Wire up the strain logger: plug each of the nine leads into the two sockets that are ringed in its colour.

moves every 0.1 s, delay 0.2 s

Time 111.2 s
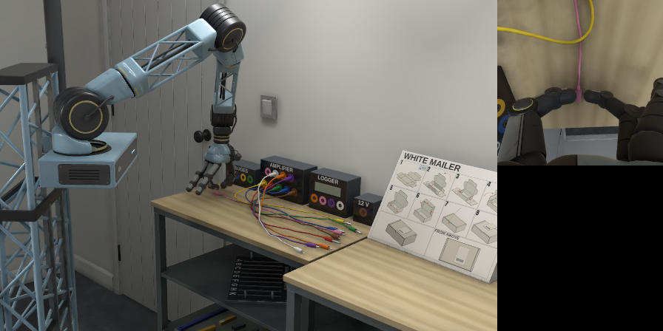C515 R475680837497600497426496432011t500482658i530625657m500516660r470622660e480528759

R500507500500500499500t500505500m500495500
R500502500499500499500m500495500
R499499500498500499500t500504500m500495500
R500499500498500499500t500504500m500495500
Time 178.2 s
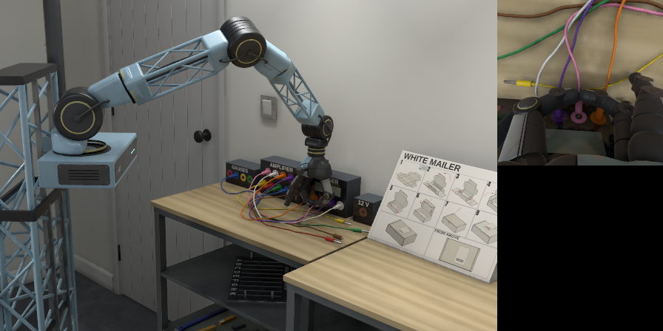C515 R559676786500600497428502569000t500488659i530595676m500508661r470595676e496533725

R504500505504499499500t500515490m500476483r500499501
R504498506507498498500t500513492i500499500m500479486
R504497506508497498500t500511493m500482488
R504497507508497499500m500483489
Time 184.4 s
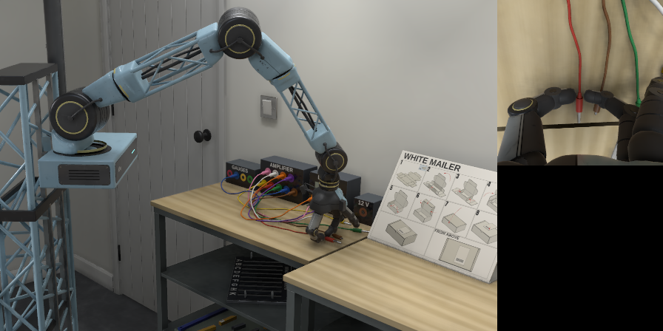C515 R561684728499599516570489570010t500482658i530622660m500515660r470625657e494525693

Rt500504500m500495500
R500500500502500501500t500504500m500495500
Rt500501500m500499500
Rt500502498i500502498m500495497r500498502
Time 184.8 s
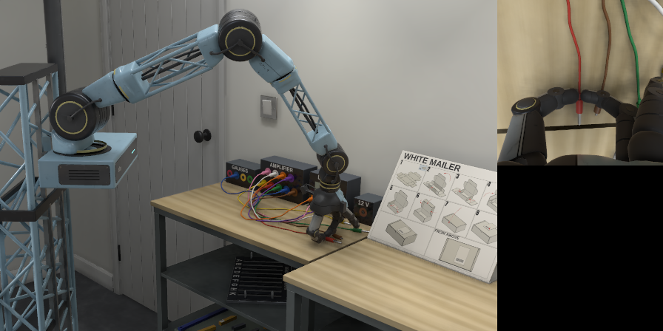C515 R561684729497598519571489570000t500486658i530621660m500510661r470625657e494527691

Rt500503498i500501499m500494497r500495504
Ri500500499m500494497r500494505
Ri500501499r500495504
Rr500496503
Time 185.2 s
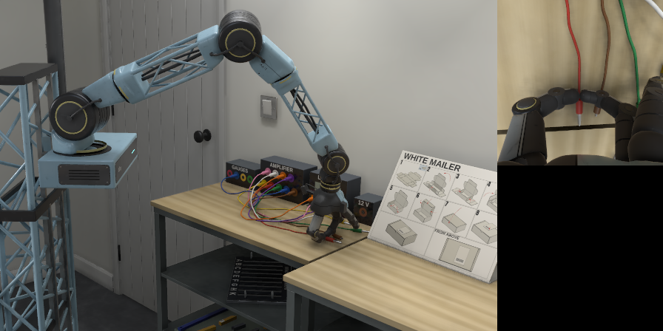C515 R561684729497598519571489570000t500487658i530619662m500509660r470621660e494527690

R500501500504501502500r500496503
R500501499509501505500i500503497
R501495497510501506500
R501486498t500503498i500502498m500494497r500497502
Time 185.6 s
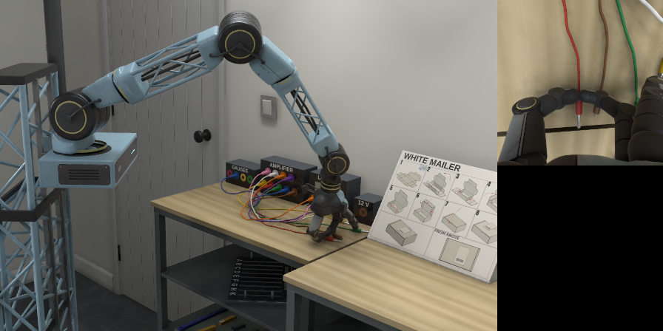C515 R561684729495597525572486569000t500487658i530617664m500508660r470618662e495529685

R496476500502499501500
R488471499501498500500t500505498i500504497m500493496r500497502
R475475495500495500500t500505497i500503497m500492495r500497502
R459483492499489501500
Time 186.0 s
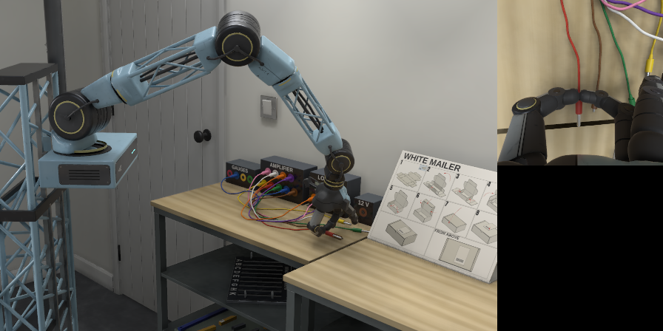C515 R559675728492595530571485568000t500487658i530615665m500508660r470615664e491525679

R446490496498485501500t500506497i500501499m500490495r500497503
R441492501497483501500i500495503m500490494r500497502
R440493506497482501500t500507496i500493505m500489493r500497503
R441493511497482501500
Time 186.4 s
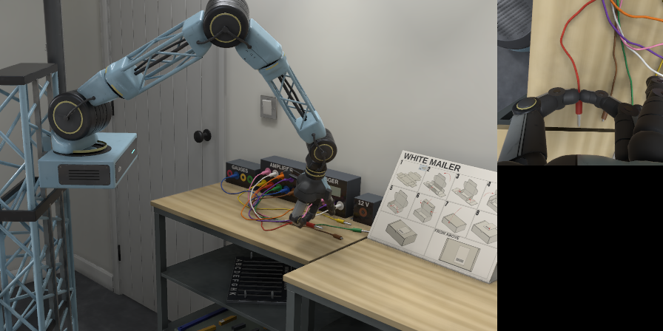C515 R538670727486596525557487581000t500487658i530617664m500508660r470612667e484513678

R441494516497483501500t500508495i500495503m500487492r500497502
R442494521497483501500i500496502r500498501
R443494525497483501500t500509495i500497502m500486491
R445494528497484500500i500498502m500485491r500498501
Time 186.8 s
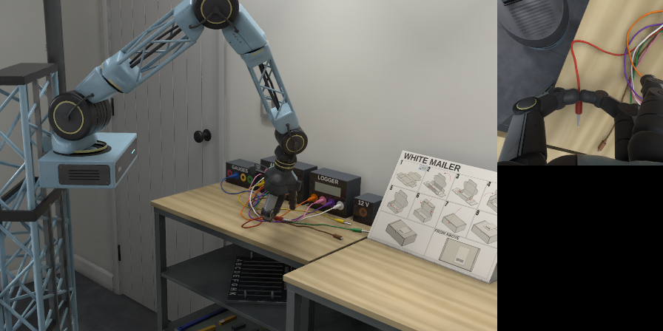C515 R513667733481597517535490593000t500487658i530608669m500508660r470609669e477502685

R446495531497484500500t500510494i500498502m500484490r500497502
R448496533498484500500
R450496536498484500500t500511494i500498501m500483489r500496502
R452496539498485499500t500511493i500498501m500482488
